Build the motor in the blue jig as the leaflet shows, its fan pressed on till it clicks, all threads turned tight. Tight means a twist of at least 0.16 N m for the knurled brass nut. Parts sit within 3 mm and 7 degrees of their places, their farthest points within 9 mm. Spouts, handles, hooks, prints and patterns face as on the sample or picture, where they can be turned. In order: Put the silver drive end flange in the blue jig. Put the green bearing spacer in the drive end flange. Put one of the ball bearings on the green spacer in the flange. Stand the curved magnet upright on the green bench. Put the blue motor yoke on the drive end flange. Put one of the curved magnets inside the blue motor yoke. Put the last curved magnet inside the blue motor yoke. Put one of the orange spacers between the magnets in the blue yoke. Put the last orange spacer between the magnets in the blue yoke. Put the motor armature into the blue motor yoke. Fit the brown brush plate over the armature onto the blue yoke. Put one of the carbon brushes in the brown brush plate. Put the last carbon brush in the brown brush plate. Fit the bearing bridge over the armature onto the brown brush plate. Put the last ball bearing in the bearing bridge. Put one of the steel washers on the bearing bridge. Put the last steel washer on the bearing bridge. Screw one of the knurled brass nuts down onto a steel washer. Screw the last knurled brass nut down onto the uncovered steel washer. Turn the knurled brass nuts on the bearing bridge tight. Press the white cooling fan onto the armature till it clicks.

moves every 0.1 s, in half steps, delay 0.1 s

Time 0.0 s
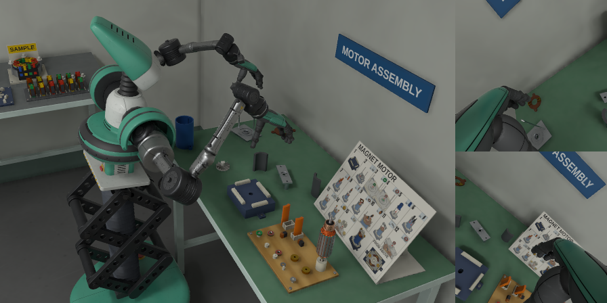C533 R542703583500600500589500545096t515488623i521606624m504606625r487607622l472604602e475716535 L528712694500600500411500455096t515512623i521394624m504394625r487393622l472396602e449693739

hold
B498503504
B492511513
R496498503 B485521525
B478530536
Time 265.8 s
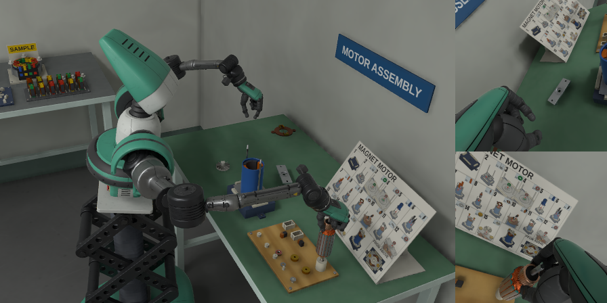C533 R587744527498599511598500521011t514527624i516564625m507544571r490540562l479539556e482702496 L532731674500600499403500526008t515469624i515437626m507456574r490460566l478461559e448710735

R498498500498500502500t501499500i499500500
Rt501498500i500501500
Rt501498500i500501500l500500501
Rt501498500i500502500
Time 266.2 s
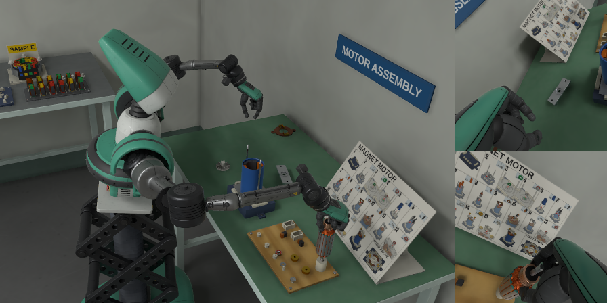C533 R587744527497599511598500521016t514524624i515566626m507544572r490540563l479539557e482702496 L532731674500600499403500526008t515469624i515437626m507456574r490460566l478461559e448710735

Rt501495500i500507500
Ri500508500m500500501r500500501l500500501
Rt500498500i500505500m500500502r500500502
Rt500501500l500500501
Rl500500501
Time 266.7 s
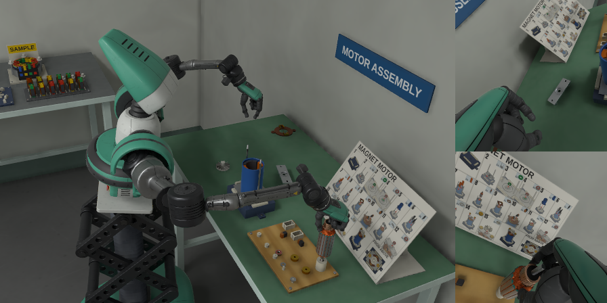C533 R587744527497599511598501521024t515520624i515573626m507544573r490540565l479539558e482702496 L532731674500600499403500526008t515469624i515437626m507456574r490460566l478461559e448710735

hold
R498500500
R496500503
R495500505
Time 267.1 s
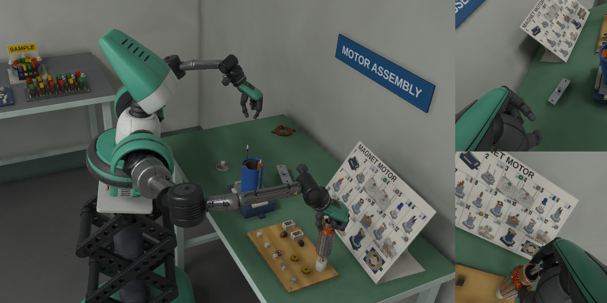C533 R587744527497599511598501521022t515521624i515573626m507544574r490540565l479539559e482702496 L532731674500600499403500526008t515469624i515437626m507456574r490460566l478461559e448710735

R495500505
hold
hold
hold
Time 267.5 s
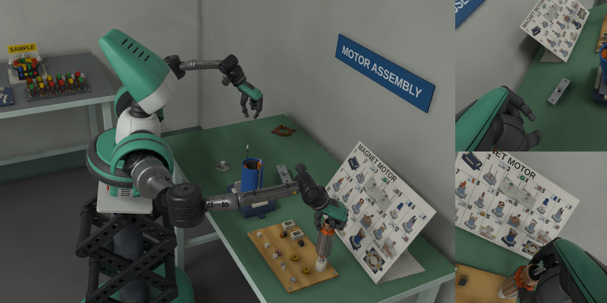C533 R586744528497599511598501521022t515521624i515573626m507544574r490540565l479539559e481702496 L532731674500600499403500526008t515469624i515437626m507456574r490460566l478461559e448710735

hold
R502500500t500503500i500496500
Rt500504500i500494500
R502498500t500504500i500494500
Rt500504500i500494500
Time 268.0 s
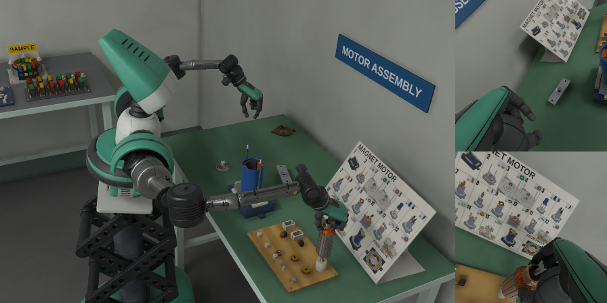C533 R586744528497599511598501521018t515523624i515570626m507544574r490540565l479539559e482702496 L532731674500600499403500526008t515469624i515437626m507456574r490460566l478461559e448710735

Rt499499500i500494500
Rt501511497i502487496m500500499r500500499l500500499
Rt502523493i504477492m500500497r500500497l501500497
Rt503534487i505471486
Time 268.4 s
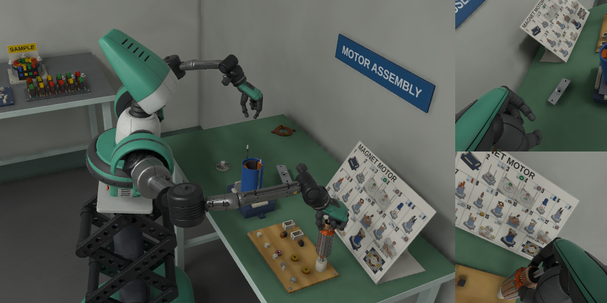C533 R586744528497599511598501521015t515524624i515565626m507544574r490540565l478539559e482702496 L532731674500600499403500526008t515469624i515437626m507456574r490460566l478461559e448710735

Ri505470486m500500497r500500497l501501497
Rt504534487i505467485m500500497r500500497
R498494500t504535485i505465483m500500497l500500498
R498492500t505537484i507464482m500500497r500500497l500500498
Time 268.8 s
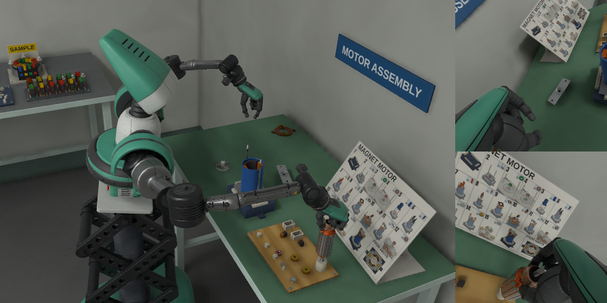C533 R587744528498599511598500521012t515527624i515565625m507544570r491540561l479540555e482702496 L532731674500600499403500526008t515469624i515437626m507456574r490460566l478461559e448710735

R500488500t505539482i508462480m500500497l500500498
R500484500t505541480i508460478m500500497r499501497l500501498
R498480502m500500497l500501498
R498478502m500500497
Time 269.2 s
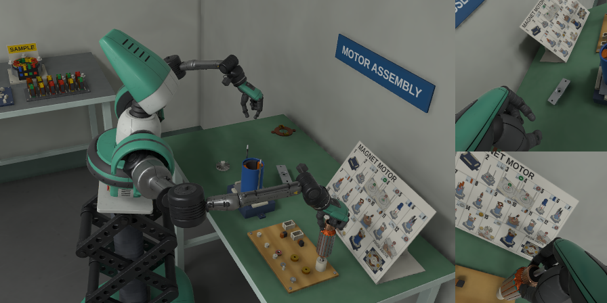C533 R587743527497599511598500520012t516528624i515565625m507544566r490540558l479540553e482702496 L532731674500600499403500526008t515469624i515437626m507456574r490460566l478461559e448710735

R498480502t505540481m500501498r500501499l500501499
R498480502
R498482500
R498486500r500502499
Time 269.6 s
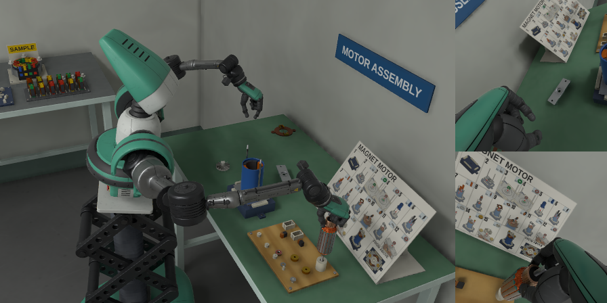C533 R587741528498599511598500521012t516528624i515565625m507545563r490541557l478541551e482701497 L532731674500600499403500526008t515469624i515437626m507456574r490460566l478461559e448710735

hold
hold
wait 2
R494494501
hold
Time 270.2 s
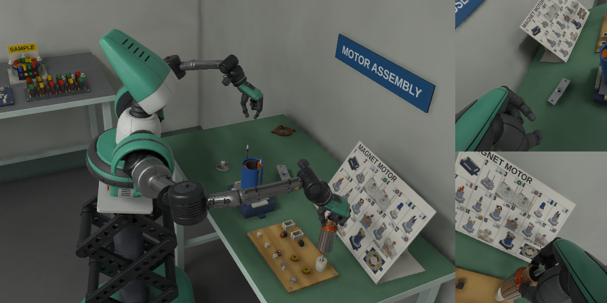C533 R587740528498599511598500521012t516528624i515565625m507545563r490543556l478541551e482701497 L532731674500600499403500526008t515469624i515437626m507456574r490460566l478461559e448710735

R494492501
hold
hold
hold
R498484500
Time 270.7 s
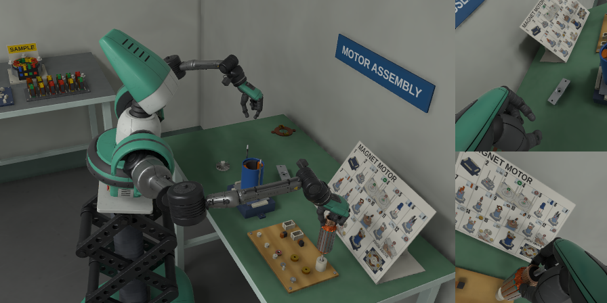C533 R587740528498599511598500521012t516528624i515565625m507545563r490543556l478541551e482701497 L532731674500600499403500526008t515469624i515437626m507456574r490460566l478461559e448710735

R496474501
R493466505
R487464509500498500500
R481460516500496500500
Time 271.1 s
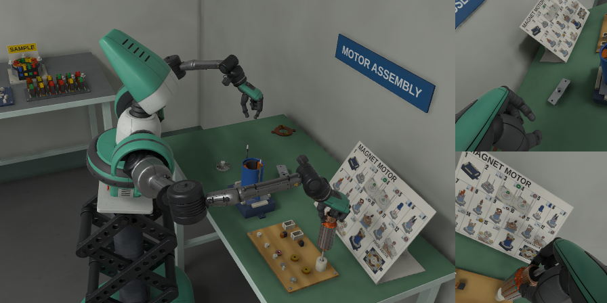C533 R586736528498599511598500521012t516528624i515565625m507545563r490543556l478541551e482700497 L532731674500600499403500526008t515469624i515437626m507456574r490460566l478461559e448710735

R472460522500494502500
R460464534500490502500
R448472545498488502500
R441474550500486500500e479514484
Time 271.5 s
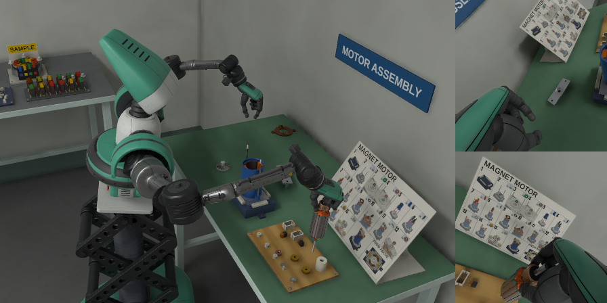C533 R580729534497599511596500526011t516529624i515565625m507545563r490543556l478541551e479699496 L532731674500600499403500526008t515469624i515437626m507456574r490460566l478461559e448710735

R439472551500486500500
R439474551500486500500
R441474550500486500500
R441474550500486502500t503539481i509459477
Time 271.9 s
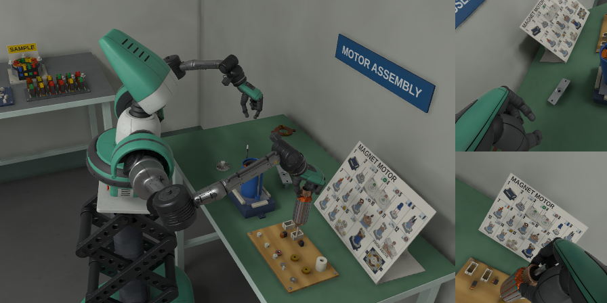C533 R567725545496599510593500536011t516529624i515565625m507545563r490543556l478541551e475701492 L532731674500600499403500526008t515469624i515437626m507456574r490460566l478461559e448710735

R441472550500486502500
R439474551500486502500
R441474550500486500500
R443472552500486500500
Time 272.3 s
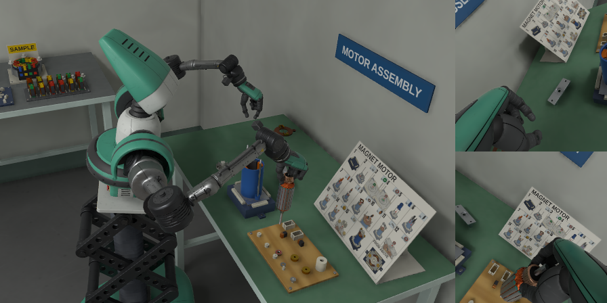C533 R554721556495599509589501545011t516529624i515565625m507545563r490543556l478541551e472702491 L532731674500600499403500526008t515469624i515437626m507456574r490460566l478461559e448710735

R443472554500486500500
R445472553500486500500
R448470555500486502500
R450468557500486502500
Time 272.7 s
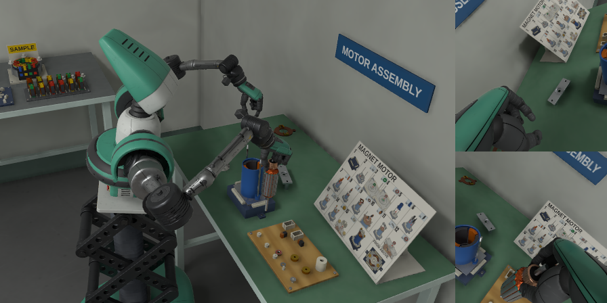C533 R543716568494599508584500554011t516529624i515565625m507545563r490543556l478541551e471700491 L532731674500600499403500526008t515469624i515437626m507456574r490460566l478461559e448710735

R452468558500486500500
R459464561502486500500e518474517
R465462562502484500500
R473462562500484500500
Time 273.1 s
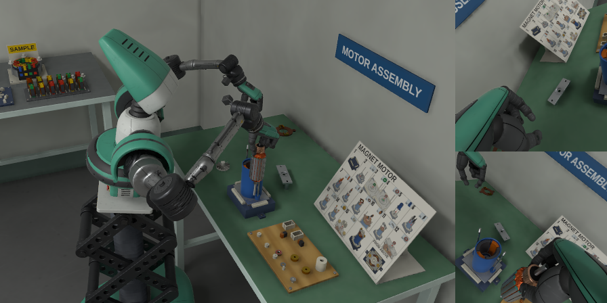C533 R533710581493599508578500563011t515529624i515565625m507545563r490543556l478541551e474694494 L532731674500600499403500526008t515469624i515437626m507456574r490460566l478461559e448710735

R480458565500486500500
R489456567500486500500
R497454568500486500500
R505454566500486500500
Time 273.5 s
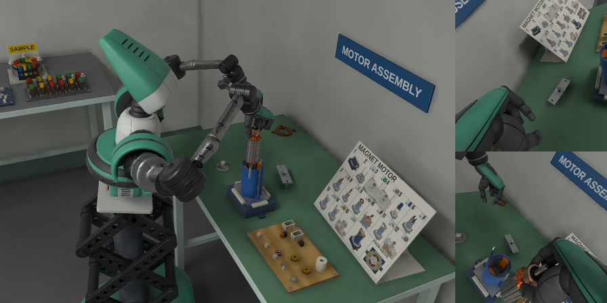C533 R530702595492599507570501571011t515529624i515565625m507545563r490543556l478541551e479685501 L532731674500600499403500526008t515469624i515437626m507456574r490460566l478461559e448710735

R509458566502486500500
R511472557502486500500e531480545
R509488547502486500500
R507500535500488500500
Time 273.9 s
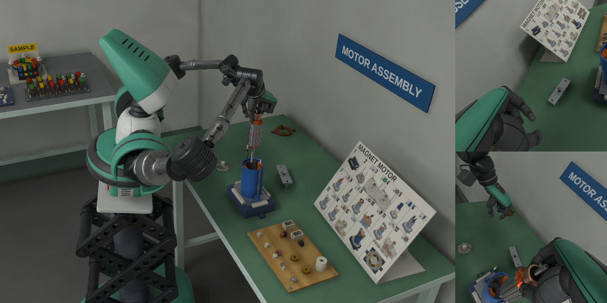C533 R532696609491599506562501578011t515529624i515565625m507545563r490543556l478541551e486677513 L532731674500600499403500526008t515469624i515437626m507456574r490460566l478461559e448710735

R503506526500492500500
R500512512502496500500
R499514504
R500508498
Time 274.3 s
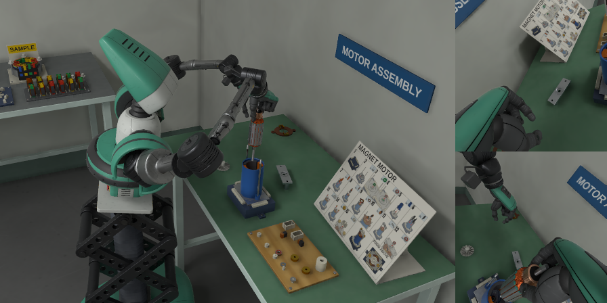C533 R533699614490599506557500582011t515529624i515565625m507545563r490543556l478541551e489676517 L532731674500600499403500526008t515469624i515437626m507456574r490460566l478461559e448710735

hold
hold
hold
R496504501502500498500
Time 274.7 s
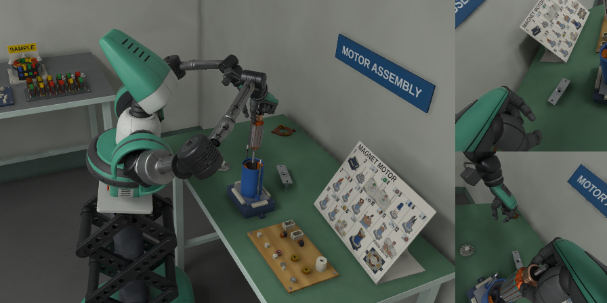C533 R533700613490599507558500582011t515529624i515565625m507545563r490543556l478541551e489677516 L532731674500600499403500526008t515469624i515437626m507456574r490460566l478461559e448710735

R494518501
R494536501503500495500
R496548501
R496556501504500497500
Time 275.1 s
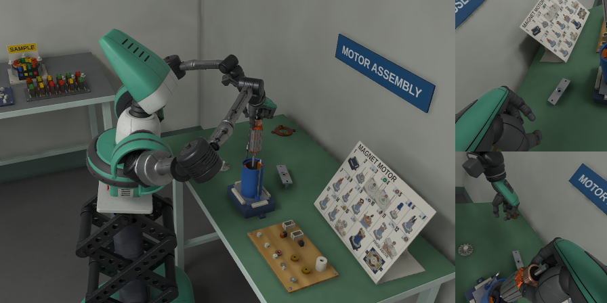C533 R533706614493599508557497582011t515529624i515565625m507545563r490543556l478541551e489679514 L532731674500600499403500526008t515469624i515437626m507456574r490460566l478461559e448710735

R498558500502500500500
R498546500
R498528500
hold
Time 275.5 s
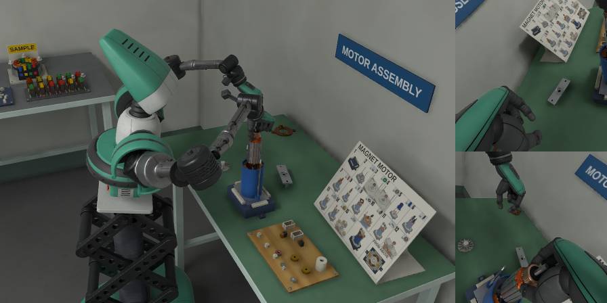C533 R533718614493599509557496582011t515529624i515565625m507545563r490543556l478541551e489682511 L532731674500600499403500526008t515469624i515437626m507456574r490460566l478461559e448710735

R498498498
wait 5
R500494500
hold
hold
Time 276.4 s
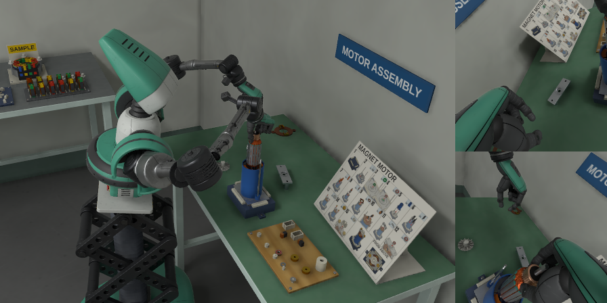C533 R533720614493599509558496582011t515529624i515565625m507545563r490543556l478541551e489683511 L532731674500600499403500526008t515469624i515437626m507456574r490460566l478461559e448710735

hold
R498496498
R498500498
R498504498
R496506499500500498500
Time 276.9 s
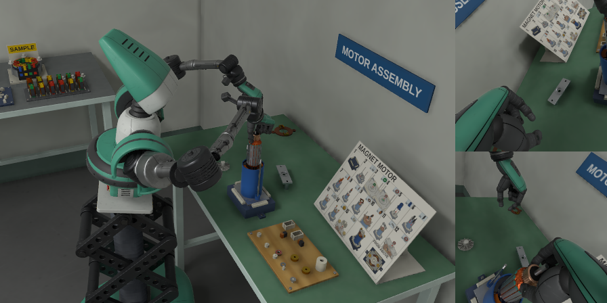C533 R533720614493599509558496582011t515529624i515565625m507545563r490543556l478541551e489683511 L532731674500600499403500526008t515469624i515437626m507456574r490460566l478461559e448710735

R496508499
R498508498
R498508498e503510495
R498508498
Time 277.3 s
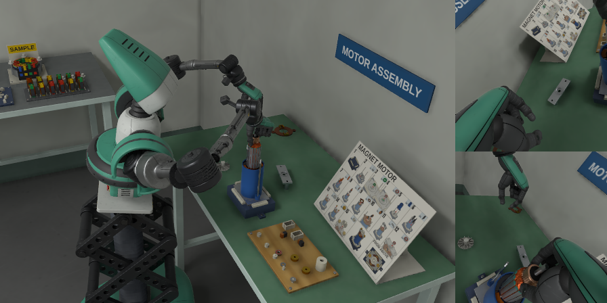C533 R532723614494599509557496582011t515529624i515565625m507545563r490543556l478541551e489684510 L532731674500600499403500526008t515469624i515437626m507456574r490460566l478461559e448710735

R498506498
R500502500
hold
hold
